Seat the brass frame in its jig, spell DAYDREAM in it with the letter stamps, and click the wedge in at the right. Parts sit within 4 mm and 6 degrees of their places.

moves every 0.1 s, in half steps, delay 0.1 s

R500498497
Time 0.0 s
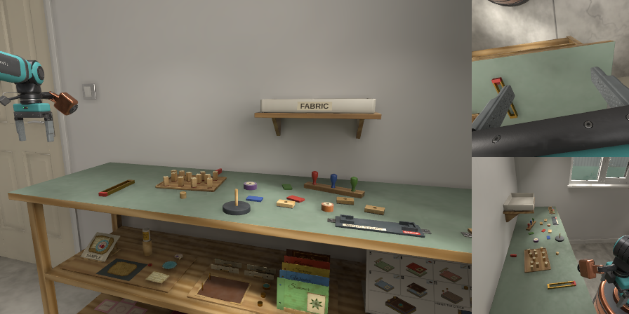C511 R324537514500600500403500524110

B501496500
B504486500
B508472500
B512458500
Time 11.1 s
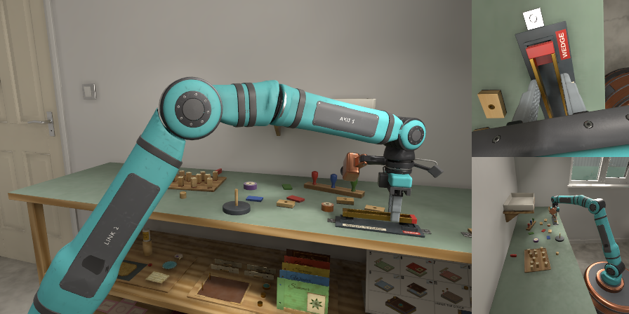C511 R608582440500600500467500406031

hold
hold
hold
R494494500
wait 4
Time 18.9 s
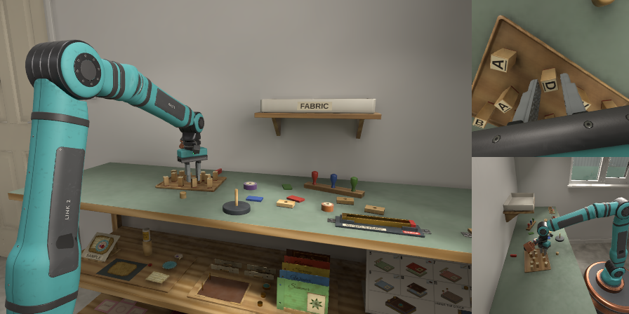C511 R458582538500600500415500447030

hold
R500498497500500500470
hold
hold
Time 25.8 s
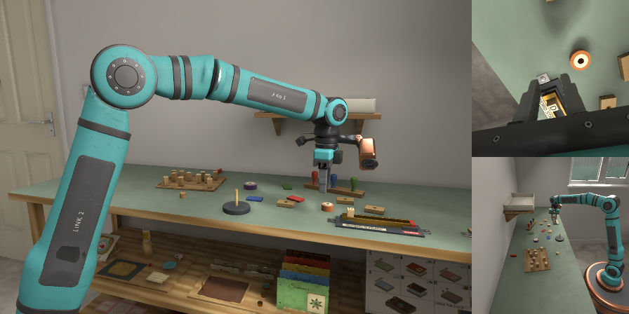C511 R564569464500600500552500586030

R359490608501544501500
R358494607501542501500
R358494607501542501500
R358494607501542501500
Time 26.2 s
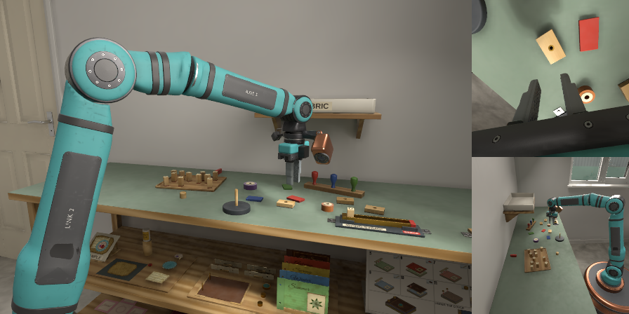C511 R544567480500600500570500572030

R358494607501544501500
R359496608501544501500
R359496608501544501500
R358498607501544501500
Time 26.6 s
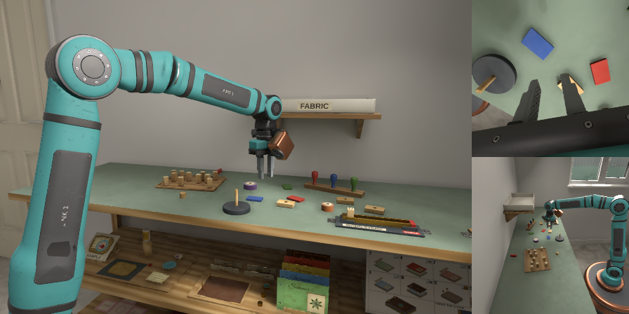C511 R524567496500600500584500555030

R359498608501542501500
R358498607501542501500
R359500608501542501500
R358502607501544501500
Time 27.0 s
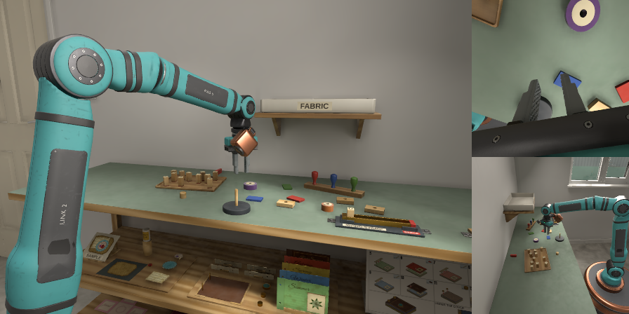C511 R503567512500600500594500535030

R359508608501544501500
R369520601501540501500
R387538586501534501500
R416542563500524503500
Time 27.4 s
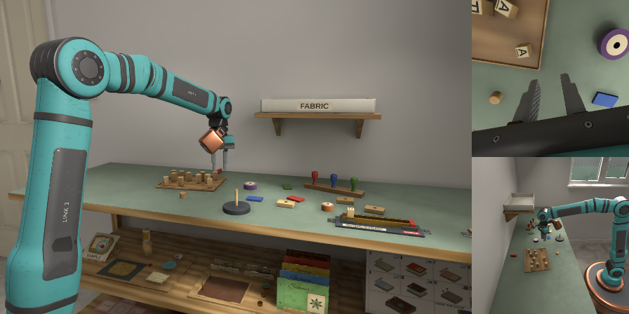C511 R483569528501600500599499513030

R449532537
hold
hold
hold
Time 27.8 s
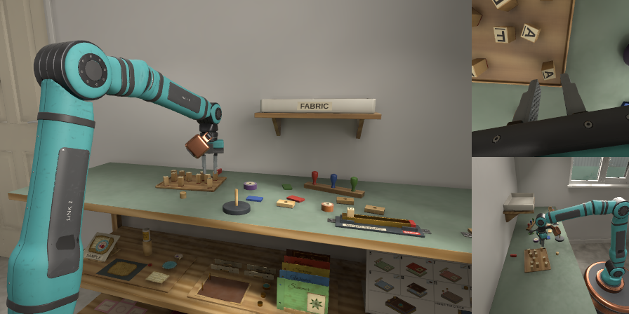C511 R475574534500600500600500505030

hold
hold
R499518499
R497538497
R497550497
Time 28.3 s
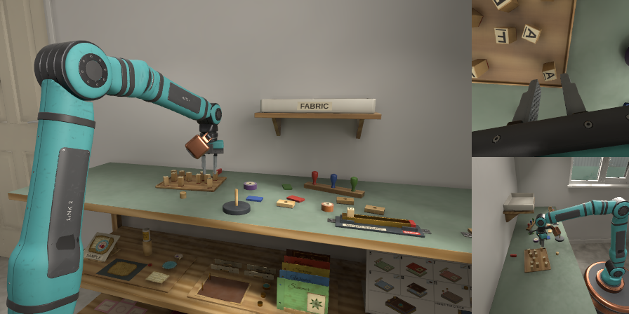C511 R475575535499600500600501505030

R497548497
R497534497
hold
R499506499
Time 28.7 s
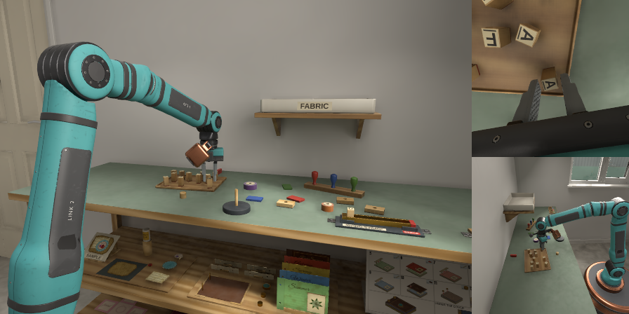C511 R475582534499600500600501505030

hold
hold
R499498499501500499470
hold
hold
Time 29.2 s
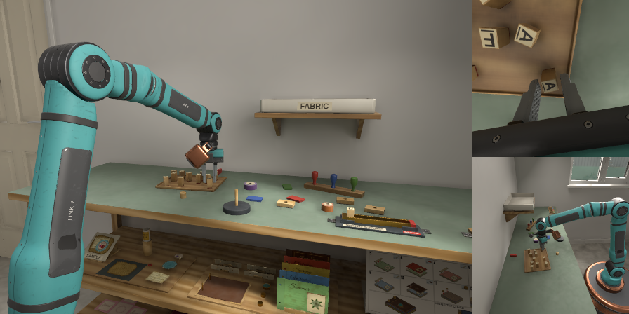C511 R475582534499600500600501505020

hold
R499492499
R500460497
R507426493500498500500
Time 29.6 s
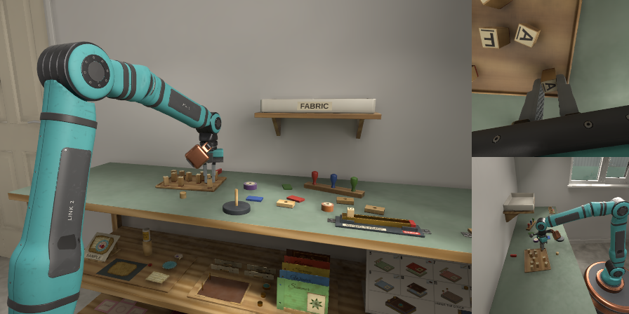C511 R475582534500600500600500505019

R534402472500490500500
R566398447500482500500
R600420422500472500500
R622444407500466500500
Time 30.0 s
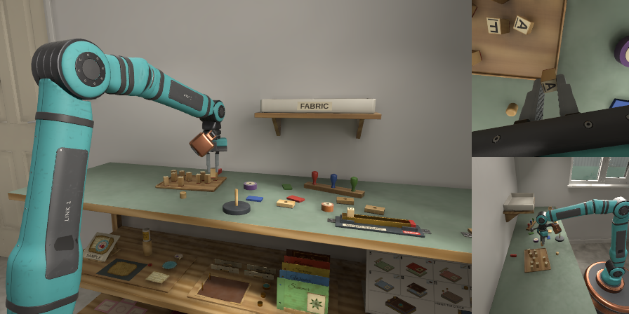C511 R480569530500600500599500510019

R635470397499460499500
R642484393499460499500
R645490390500458497500
R646494389500458497500
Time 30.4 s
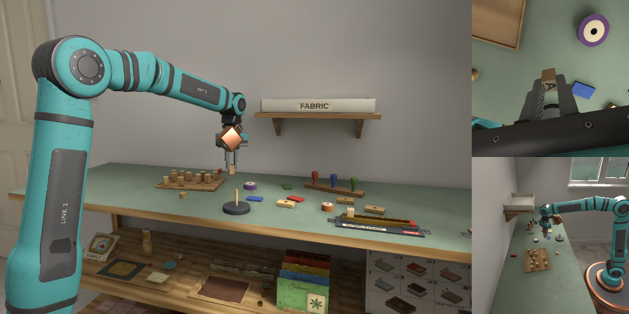C511 R500564516499600500596501530019

R645494387500458497500
R644496389499458499500
R644496389499458499500
R645496390499458499500
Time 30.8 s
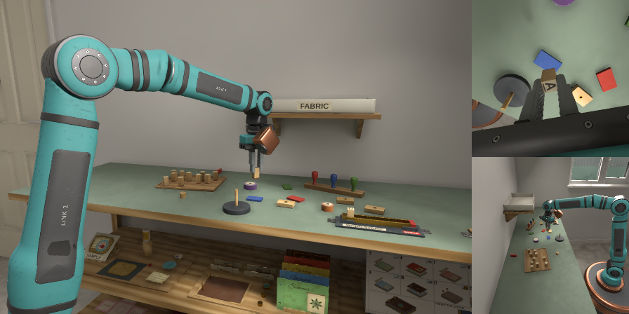C511 R521564500499600501587501549019

R646496389500458497500
R645496387500458497500
R645496387500458497500
R645496387500460497500
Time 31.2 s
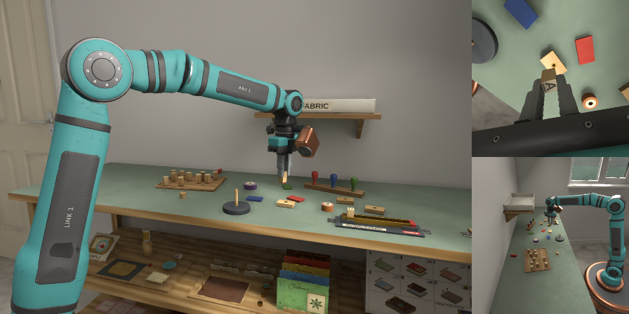C511 R543563484499600501574500567019

R646494389500460497500
R646496389499458499500
R645496387499458499500
R644502389499458499500
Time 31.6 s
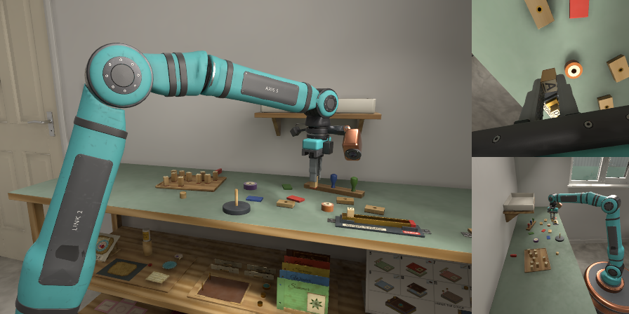C511 R564563467499600501558500581019

R641516389500458497500
R628534396500458497500
R587564420500468497500
R544582450499478499500
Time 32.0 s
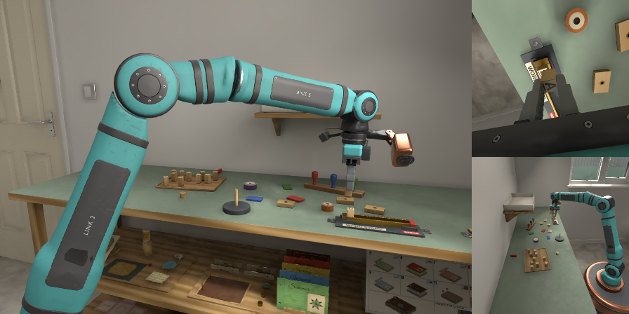C511 R585566452499600501540500592019

R511570477
R497544492499494499500
hold
hold
